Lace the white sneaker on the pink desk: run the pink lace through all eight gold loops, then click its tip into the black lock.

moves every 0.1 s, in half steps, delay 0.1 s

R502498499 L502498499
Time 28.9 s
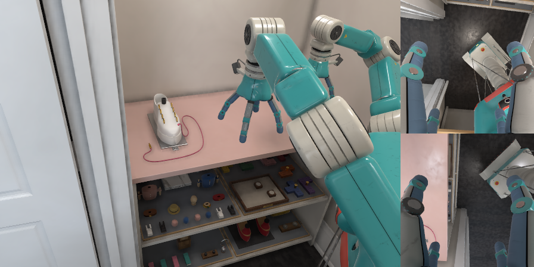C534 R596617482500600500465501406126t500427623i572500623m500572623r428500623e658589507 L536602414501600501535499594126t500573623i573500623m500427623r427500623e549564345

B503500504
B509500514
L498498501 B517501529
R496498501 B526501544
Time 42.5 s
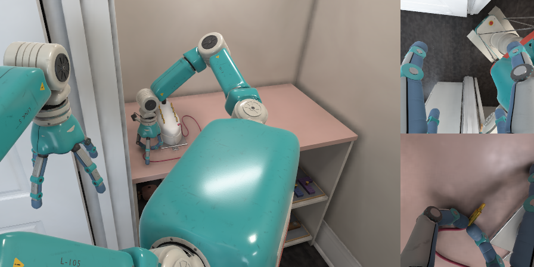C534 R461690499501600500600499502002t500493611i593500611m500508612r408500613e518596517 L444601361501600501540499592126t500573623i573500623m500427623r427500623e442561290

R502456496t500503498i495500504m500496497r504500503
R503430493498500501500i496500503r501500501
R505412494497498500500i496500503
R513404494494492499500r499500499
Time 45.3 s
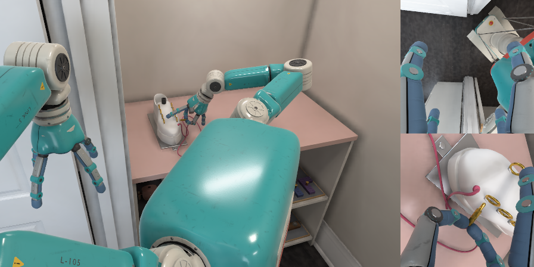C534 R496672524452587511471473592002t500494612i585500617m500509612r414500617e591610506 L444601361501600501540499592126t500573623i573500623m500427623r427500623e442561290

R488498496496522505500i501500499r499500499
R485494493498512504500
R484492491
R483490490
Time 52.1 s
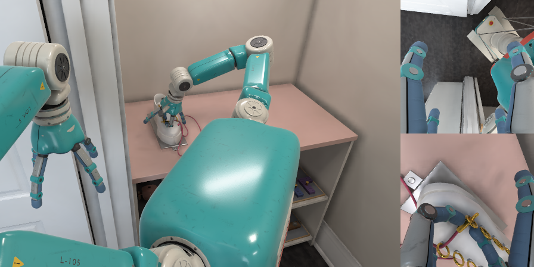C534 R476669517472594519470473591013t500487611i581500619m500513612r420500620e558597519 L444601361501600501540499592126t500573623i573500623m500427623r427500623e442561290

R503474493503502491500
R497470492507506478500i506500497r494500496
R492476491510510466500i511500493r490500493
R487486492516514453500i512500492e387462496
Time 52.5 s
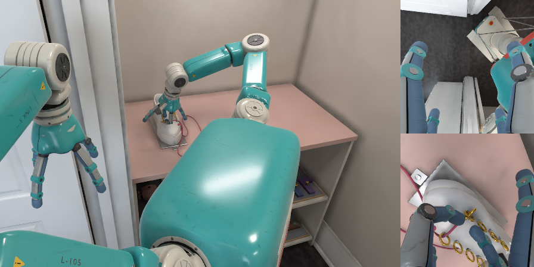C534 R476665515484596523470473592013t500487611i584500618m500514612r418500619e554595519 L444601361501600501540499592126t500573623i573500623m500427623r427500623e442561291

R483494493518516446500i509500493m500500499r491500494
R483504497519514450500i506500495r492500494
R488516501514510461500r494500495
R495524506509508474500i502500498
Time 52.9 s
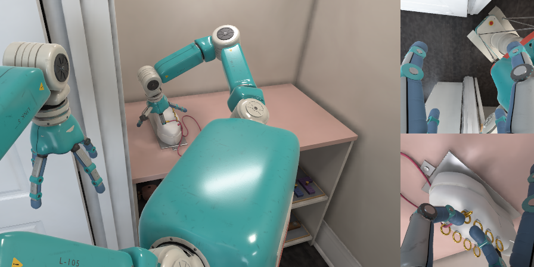C534 R473665515521592534470473591013t500487611i594500610m500513611r407500611e528589517 L444601361501600501540499592126t500573623i573500623m500427623r427500623e442561291

R497524507505504487500
R500516503503502493500i501500499r497500497
Rr497500497
hold
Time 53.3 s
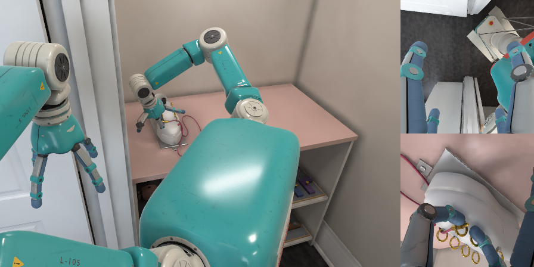C534 R472669516531588536470473591013t500487611i596500609m500513611r407500611e518591515 L444601361501600501540499592126t500573623i573500623m500427623r427500623e442561291

hold
R504496499t500505500m500495500
R504494499
R504494499t500505500
Rt500505500m500495500r497500497
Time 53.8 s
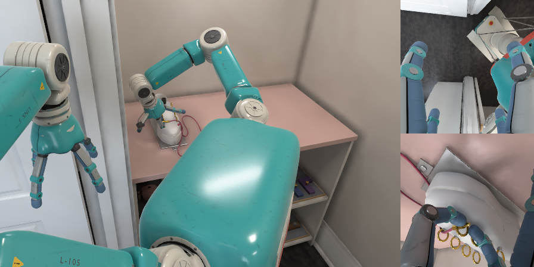C534 R473669516531588536470473591007t500490611i596500609m500511611r407500611e518591515 L444601361501600501540499592126t500573623i573500623m500427623r427500623e442561291

Rt500505500m500495500
Rt500505500m500495500
Rt500502498m500497498
R502496499t500503496i498500502m500494495r499500499
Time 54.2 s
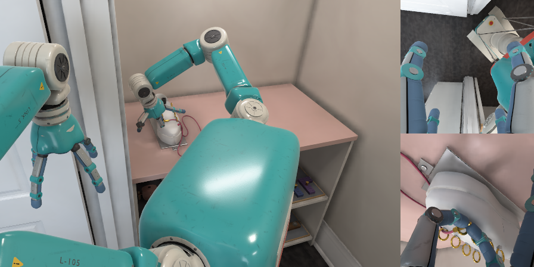C534 R473669516531588536470473591000t500494613i596500609m500508612r407500612e519591515 L444601361501600501540499592126t500573623i573500623m500427623r427500623e442561291

R492494496t500504495i495500504m500492493r502500502
R479490490500500503500t500504496m500494495r504500503
R464488486496508508500t500503498i495500504m500496497r504500503
R455486488491520516500i495500504m500497498r502500501
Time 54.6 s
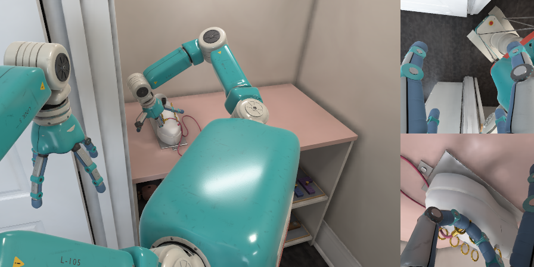C534 R471668515531588536470473592000t500494611i592500611m500507611r410500614e517591515 L444601361501600501540499592126t500573623i573500623m500427623r427500623e442561291

R461484496486546522500
R469484505482568527500i495500503r501500500
R471486515481580528500r502500501e516506509
R469492522482582527500i497500502m500495497r503500502e513508508
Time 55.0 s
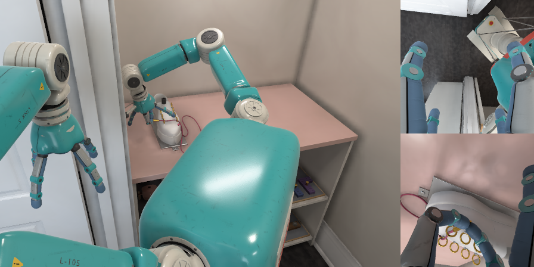C534 R462665513525595519503480598000t500494611i588500615m500507611r412500615e516592515 L444601361501600501540499592126t500573623i573500623m500427623r427500623e442561291

R460506537488582525500t500504498i498500502r503500502e505514507
R454522554493578522500t500504497i497500502m500494496r505500503
R450530564497574519500i495500503m500493495r506500503
R450536564500568514500t500505496m500492494r506500503
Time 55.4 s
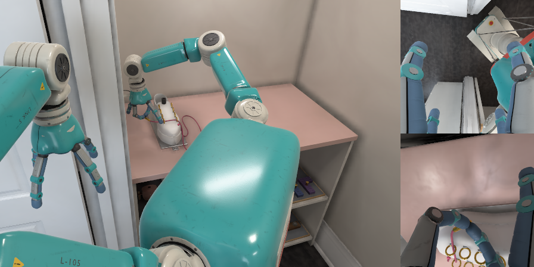C534 R453667521512599498561495579000t500495611i584500617m500507611r416500617e516595516 L444601361501600501540499592126t500573623i573500623m500427623r427500623e442561291

R460548555504552509500i495500503r505500503
R471560542506536508500i496500502r504500502
R482564527507520507500i496500502r503500502
R494558512508510504500t500504497i498500501m500494495r502500501
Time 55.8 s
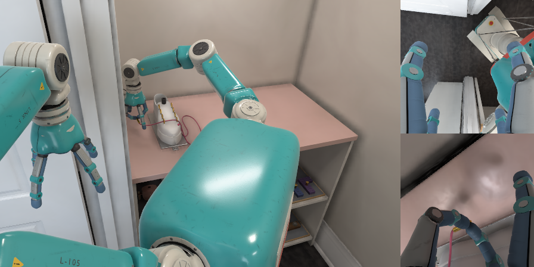C534 R444678532502600497588500548000t500495611i579500620m500507611r422500621e509603516 L444601361501600501540499592126t500573623i573500623m500427623r427500623e442561290

R504540492t500502498i501500499m500496497r498500499
R511526480i505500497r495500497
R510510486i506500497r493500496
Rt500503498i505500497
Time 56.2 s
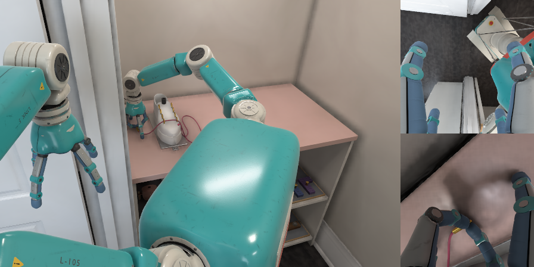C534 R444688532500600500590500544000t500494611i579500620m500507611r421500620e508606516 L444601361501600501540499592126t500573623i573500623m500427623r427500623e442561290

Ri502500499m500495497
Ri499500500m500494496r501500501
Ri498500501m500495497
Rt500501499i499500501m500498499r501500501
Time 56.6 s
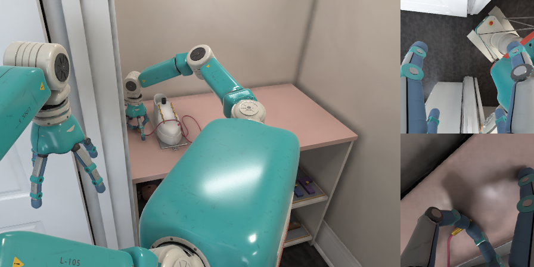C534 R444688532500600500590500544000t500494611i584500617m500507611r416500617e509606516 L444601361501600501540499592126t500573623i573500623m500427623r427500623e442561291

Rt500499500i501500500m500501500r500500499
Rt500498500i500500501m500503500
Rt500496500i499500500m500504500r501500500
Rt500495500i501500499m500505500r500500501
